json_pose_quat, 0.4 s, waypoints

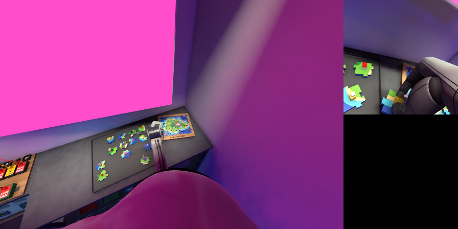R 553 213 90, 1 15 -99, 100 5 2, 2, tips 20 41 148, 22 70 150, 8 54 76, -14 51 67. Base. Head 9 50. Camera 107 11 868, 64 10 -76, 15 -99 0
{"arm": {"position": [0.553, 0.213, 0.090], "rotation": [0.045, -0.686, -0.724, -0.058], "gripper": 0.002, "thumb": [0.020, 0.041, 0.148], "index": [0.022, 0.070, 0.150], "middle": [0.008, 0.054, 0.076], "ring": [-0.014, 0.051, 0.067]}, "base": [0.000, 0.000, 0.000], "head": [0.150, 0.868]}

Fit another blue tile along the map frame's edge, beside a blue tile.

{"arm": {"position": [0.625, 0.067, 0.089], "rotation": [0.049, -0.637, -0.768, -0.053], "gripper": 0.000, "thumb": [0.021, 0.053, 0.145], "index": [0.023, 0.059, 0.146], "middle": [0.008, 0.053, 0.077]}}
